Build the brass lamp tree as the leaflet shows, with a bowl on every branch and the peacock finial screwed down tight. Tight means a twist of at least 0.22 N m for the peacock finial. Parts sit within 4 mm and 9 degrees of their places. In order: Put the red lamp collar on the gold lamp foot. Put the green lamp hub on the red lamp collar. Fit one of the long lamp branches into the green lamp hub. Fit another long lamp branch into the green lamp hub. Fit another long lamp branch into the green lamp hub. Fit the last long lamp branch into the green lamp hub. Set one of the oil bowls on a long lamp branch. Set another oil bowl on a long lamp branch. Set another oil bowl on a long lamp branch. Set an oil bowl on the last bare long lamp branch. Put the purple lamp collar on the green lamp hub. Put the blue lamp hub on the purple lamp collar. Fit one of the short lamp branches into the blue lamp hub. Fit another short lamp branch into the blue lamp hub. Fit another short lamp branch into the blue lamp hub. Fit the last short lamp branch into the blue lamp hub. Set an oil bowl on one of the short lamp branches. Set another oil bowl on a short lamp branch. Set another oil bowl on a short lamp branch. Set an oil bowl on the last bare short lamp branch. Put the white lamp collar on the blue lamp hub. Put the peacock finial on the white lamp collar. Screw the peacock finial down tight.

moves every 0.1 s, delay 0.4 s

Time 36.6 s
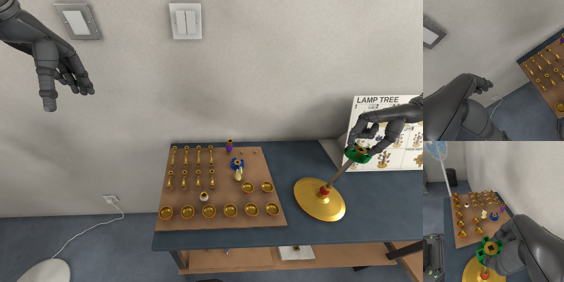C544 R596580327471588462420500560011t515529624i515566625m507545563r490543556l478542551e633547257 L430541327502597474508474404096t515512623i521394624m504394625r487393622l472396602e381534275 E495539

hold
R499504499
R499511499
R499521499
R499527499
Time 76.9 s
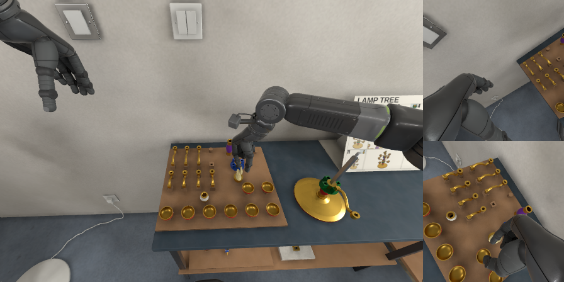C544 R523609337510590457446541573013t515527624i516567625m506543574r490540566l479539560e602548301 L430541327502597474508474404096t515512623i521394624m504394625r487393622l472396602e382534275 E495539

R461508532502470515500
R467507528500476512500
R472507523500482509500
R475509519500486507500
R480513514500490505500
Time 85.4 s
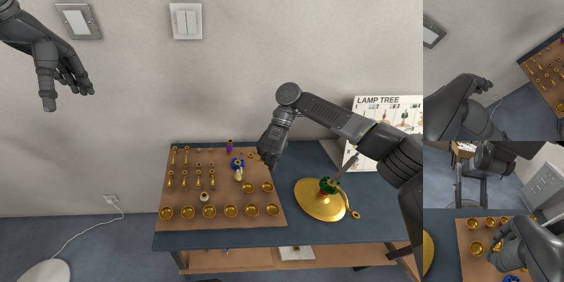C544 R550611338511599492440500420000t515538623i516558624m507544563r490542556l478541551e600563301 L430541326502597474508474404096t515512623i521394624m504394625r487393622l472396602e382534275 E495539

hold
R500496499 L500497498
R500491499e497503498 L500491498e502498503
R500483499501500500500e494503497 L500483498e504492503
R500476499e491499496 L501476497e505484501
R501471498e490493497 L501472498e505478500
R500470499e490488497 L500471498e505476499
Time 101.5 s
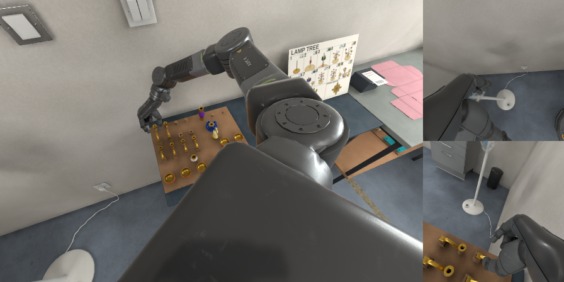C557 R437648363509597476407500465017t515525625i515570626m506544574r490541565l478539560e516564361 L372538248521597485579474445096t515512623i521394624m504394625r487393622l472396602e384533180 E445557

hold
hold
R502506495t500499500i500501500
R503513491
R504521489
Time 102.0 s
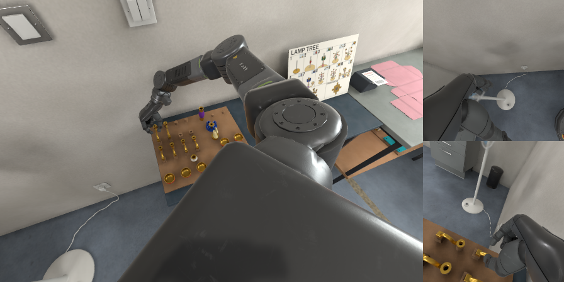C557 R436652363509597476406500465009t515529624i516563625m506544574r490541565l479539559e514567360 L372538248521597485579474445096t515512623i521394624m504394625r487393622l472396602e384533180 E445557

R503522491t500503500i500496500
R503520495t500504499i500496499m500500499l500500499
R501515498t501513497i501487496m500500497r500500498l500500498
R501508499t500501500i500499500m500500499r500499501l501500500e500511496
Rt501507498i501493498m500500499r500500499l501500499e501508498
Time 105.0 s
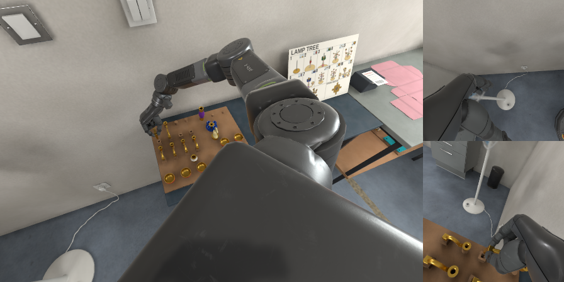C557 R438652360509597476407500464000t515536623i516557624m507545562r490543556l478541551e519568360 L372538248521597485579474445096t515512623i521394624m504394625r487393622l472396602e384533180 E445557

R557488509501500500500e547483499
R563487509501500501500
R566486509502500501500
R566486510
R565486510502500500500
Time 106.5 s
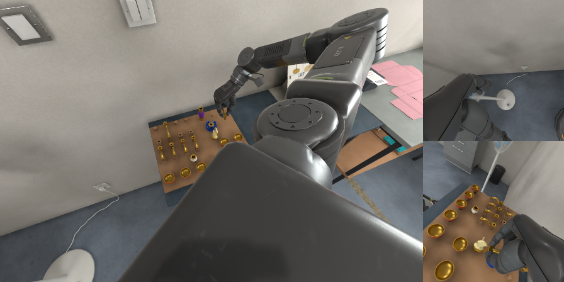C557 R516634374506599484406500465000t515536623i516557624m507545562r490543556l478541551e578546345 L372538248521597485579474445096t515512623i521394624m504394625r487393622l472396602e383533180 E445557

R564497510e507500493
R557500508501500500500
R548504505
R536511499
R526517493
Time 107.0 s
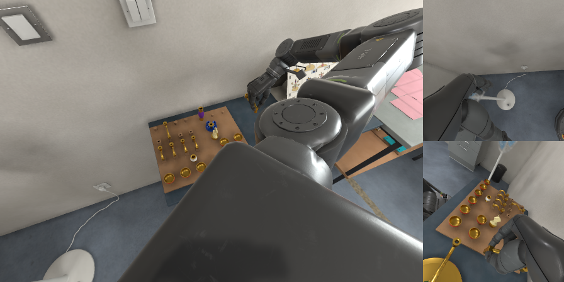C557 R549630379504599487406499465000t515536623i516557624m507545562r490543556l478541551e588543336 L372538248521597485579474445096t515512623i521394624m504394625r487393622l472396602e383533180 E445557

R515518491
R507514492
R501507495
hold
R499499499501500500500
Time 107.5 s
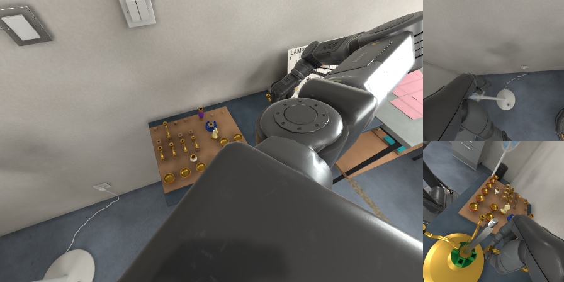C557 R571635381504599488406499465000t515536623i516557624m507545562r490543556l478541551e588545336 L372538248521597485579474445096t515512623i521394624m504394625r487393622l472396602e383533179 E445557

R499499499
hold
hold
hold
hold
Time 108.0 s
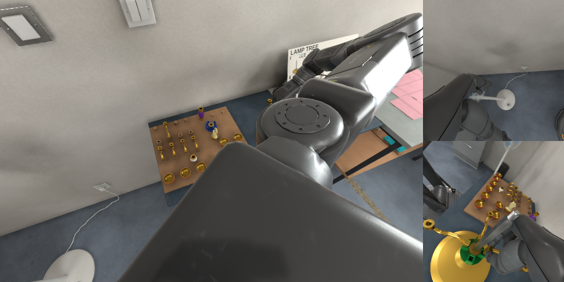C557 R573639379504599488406500465000t515536623i516557624m507545562r490543556l478541551e588546336 L372538248521597485579474445096t515512623i521394624m504394625r487393622l472396602e383533180 E445557

hold
R498498500
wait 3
R500501498500499500500
R500504498500498501500
R499505499
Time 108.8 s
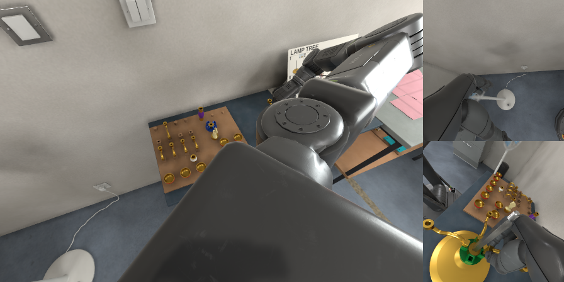C557 R573639379504599489406500465000t515536623i516557624m507545562r490543556l478541551e588546336 L372538248521597485579474445096t515512623i521394624m504394625r487393622l472396602e383533180 E445557

R498504500
R499504499
R500504499
hold
hold
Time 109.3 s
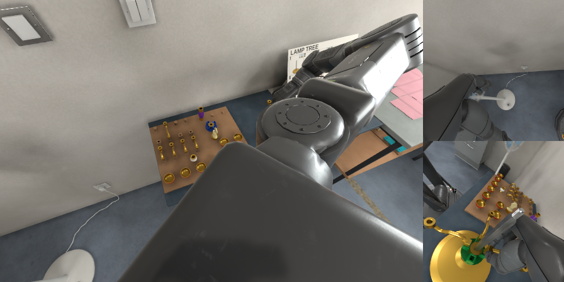C557 R573641378503599489407499463000t515536623i516557624m507545562r490543556l478541551e587547337 L372538248521597485579474445096t515512623i521394624m504394625r487393622l472396602e383533180 E445557

hold
R499501499
R499504499
R499506500
R499505500t503518493i503482492
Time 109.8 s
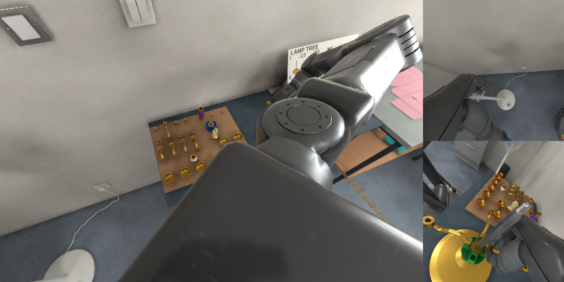C557 R573643378503599489407499463000t515536623i516557624m507545562r490543556l478541551e586547338 L372538248521597485579474445096t515512623i521394624m504394625r487393622l472396602e383533180 E445557

Rt501506498i501494498
R499500499t500499500i500501500
Rt500499500i500501500
Rt500499500i500502500
Rt500498500i500502500
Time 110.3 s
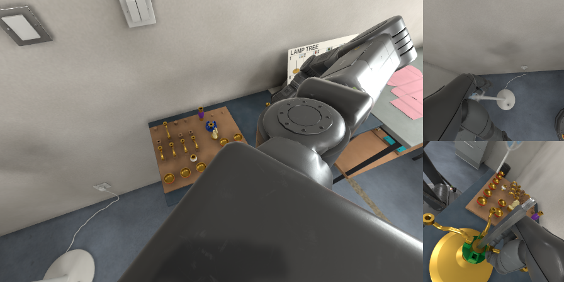C557 R573645378503599489407499463000t515536623i516557624m507545562r490543556l478541551e585548339 L372538248521597485579474445096t515512623i521394624m504394625r487393622l472396602e383533180 E445557

Rt500497500i499503500
hold
Rt500497500i499503500m500499505r500498504l500500503
Rt500498501m500499504r500499503l500499503
Rt500498501i500502501m500499507r500498506l501498506
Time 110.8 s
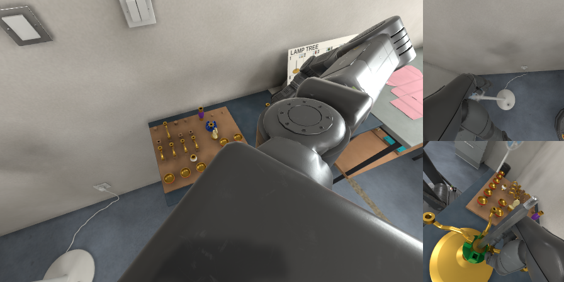C557 R573645378503599489407499463004t515533623i516560625m507545562r490543556l478541551e585548339 L372538248521597485579474445096t515512623i521394624m504394625r487393622l472396602e383533180 E445557

Rr500499504
R499498500i500501500r500500504l500500503
R498492502m500500502r500500502l500500502
R497486504m500500502r500500502
R492480505m500500502r500500502
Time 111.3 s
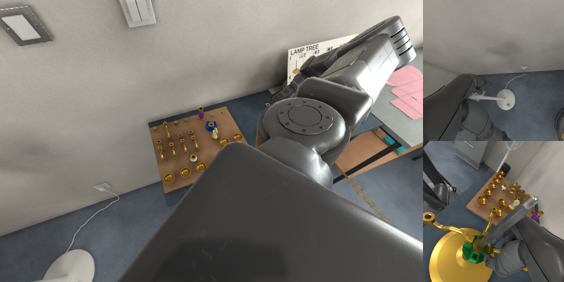C557 R573645378503599489407499463010t515529624i515564625m507544567r490541560l478540555e585548339 L372538248521597485579474445096t515512623i521394624m504394625r487393622l472396602e383533180 E445557

R486477505t500498500i500501500m499500502r500500502l501500501
R476478502m499500502r500499501
R466482498i500501500r500499501
R453484496499500499500
R445484495498500499500
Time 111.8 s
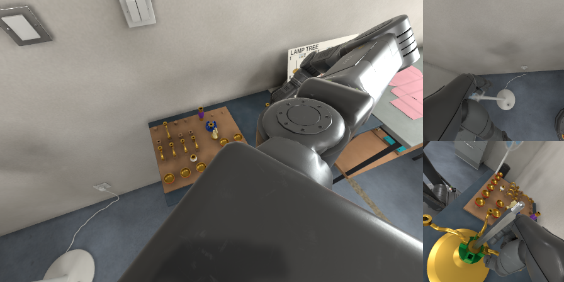C557 R572641380503599489407499463011t515528624i515565625m507543572r490541565l478539559e586547338 L372538248521597485579474445096t515512623i521394624m504394625r487393622l472396602e383533179 E445557

R439486495498500499500
R435490494498501499500
R433496494498501500500
R433502494498500500500
R435508494498500499500
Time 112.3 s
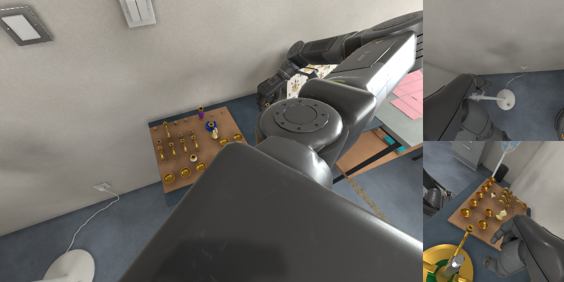C557 R554632380504599488407499463013t515527624i515567625m506543574r490540566l479539560e588544336 L372538248521597485579474445096t515512623i521394624m504394625r487393622l472396602e383533180 E445557

R434511494498500499500
R435512494498500499500
R435511494498500499500
R435511494498501499500
R436512494498501499500
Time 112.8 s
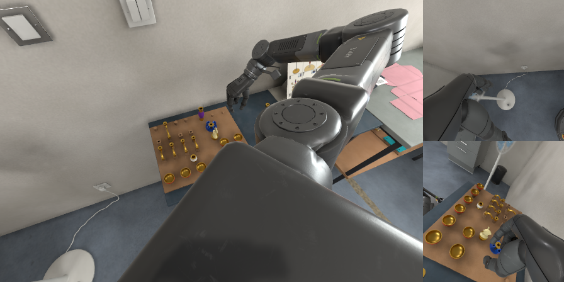C557 R522632377506599484407500464014t515527624i515567625m506543574r490540566l479539560e580546344 L372538248521597485579474445096t515512623i521394624m504394625r487393622l472396602e383533180 E445557

R435512493498500500500
R436512493498500500500
R436511493e448514514
R439511494499501499500
R443509494
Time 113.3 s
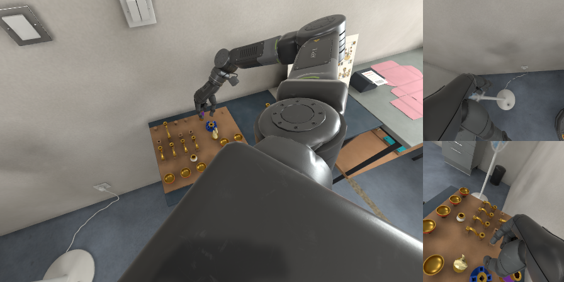C557 R490638374508598480407500464014t515527624i515567625m506543574r490540566l479539560e562554356 L372538248521597485579474445096t515512623i521394624m504394625r487393622l472396602e383533180 E445557

R452509494
R464511494500500500500
R474514494
R487515495
R495514495
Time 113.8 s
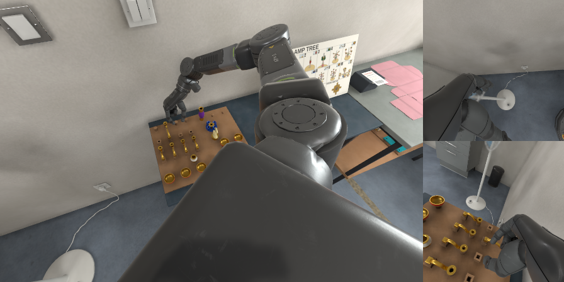C557 R460644371510597476406500465014t515527624i515567625m506543574r490540566l479539560e536561362 L372538248521597485579474445096t515512623i521394624m504394625r487393622l472396602e384533180 E445557

R500508497
hold
R501499499
hold
hold
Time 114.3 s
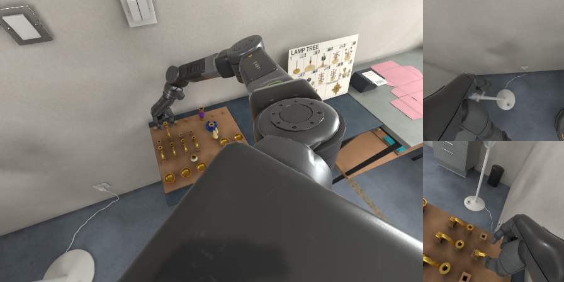C557 R448651368510597476407501465014t515527624i515567625m506543574r490540566l479539560e525567361 L372538248521597485579474445096t515512623i521394624m504394625r487393622l472396602e384533180 E445557

hold
hold
hold
R501498499
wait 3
R503506495e499500500
R504513491
R505520490
R504523491t500503500i499498500
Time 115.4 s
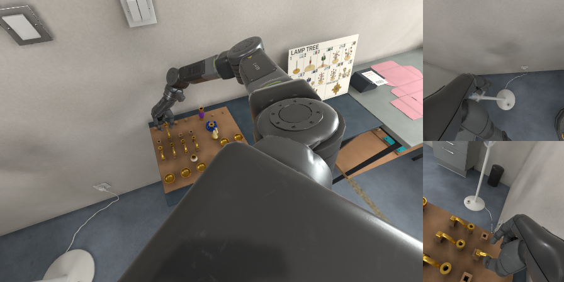C557 R448652368510597476406500465014t515527624i515567625m506543574r490540566l479539560e525568361 L372538248521597485579474445096t515512623i521394624m504394625r487393622l472396602e384533180 E445557

R502521494t500505500i500496500
R501516497t500502500i500498500
Rt501507498i501493498r500500499l500500499
R501502499t500501500i500498500r500501500l500499500
Rt501507498i501493498m500500499r500500499l500500499
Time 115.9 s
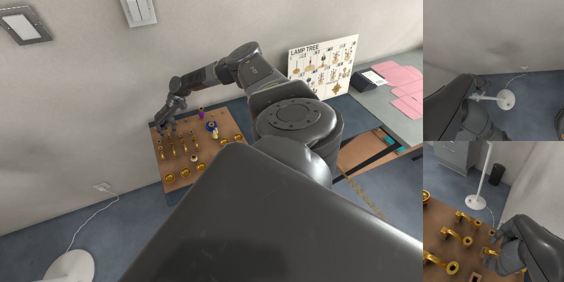C557 R450661365510597476407501465012t515528624i515566625m506543574r490540566l479539560e524571360 L372538248521597485579474445096t515512623i521394624m504394625r487393622l472396602e384533180 E445557

Rt499498501i499502501m500500501r500500501l500500501
Rt500502501i500499501m500500501
Rt500503499i500497499r499500500l501500500
Rt502517494i503484494m500500497r500500497l500500498
Rt502521492i503480492l501500497
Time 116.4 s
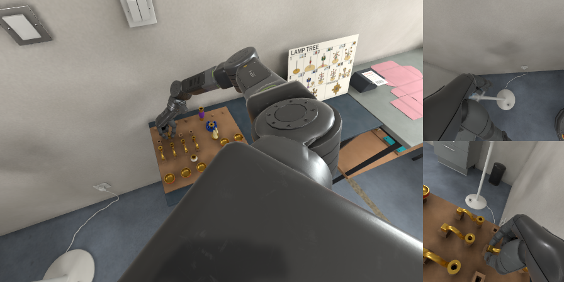C557 R450664364510597476406500465002t516534623i516559624m506543573r490540566l479539559e523574359 L372538248521597485579474445096t515512623i521394624m504394625r487393622l472396602e384533180 E445557

Ri503480492m500500497r500500497
Rt502521492i504480492m500500497r500500497l501500497
Rt502522491i504479491m500500497r500500497
Rt502523490i503478490m500500497r500500497l500500498
Rt503523490i501476489m500500497r500500497l500500498
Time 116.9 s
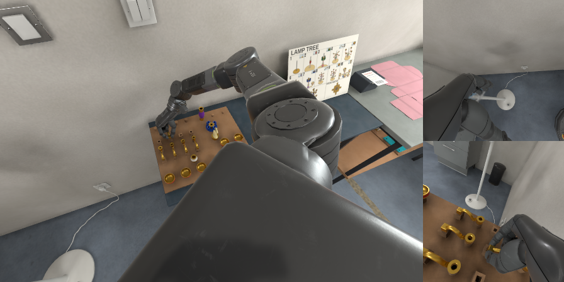C557 R450664364510597476406500465000t515537623i516558624m506543572r490540564l479539557e523574359 L372538248521597485579474445096t515512623i521394624m504394625r487393622l472396602e384533180 E445557

R500498499t503524489m500500497l500501498
R500493499
R500487500i505475488m500500497r500501498l500501498
R501482500
R501480499
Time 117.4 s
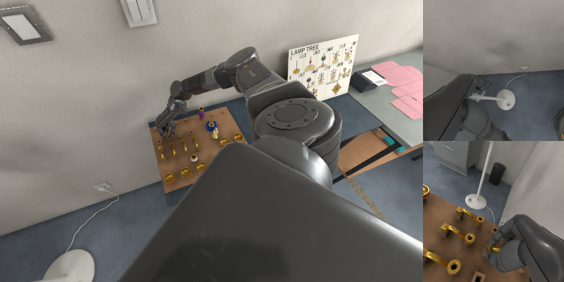C557 R450664364509597476406500465000t515537623i516558625m506543567r490540559l479539554e523573359 L372538248521597485579474445096t515512623i521394624m504394625r487393622l472396602e384533180 E445557

R501478499m500501499r500501499l500501499e507486504
R500479499e505486504
R500485499
Rr499502499
hold
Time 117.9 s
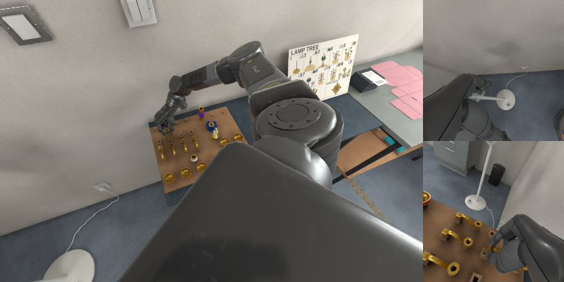C557 R450657365509597476406500465000t515537623i516558625m506544564r490541557l478540551e526570360 L372538248521597485579474445096t515512623i521394624m504394625r487393622l472396602e384533179 E445557

hold
R501492500
R503484501
R508476504501503501500
R514471507501508501500
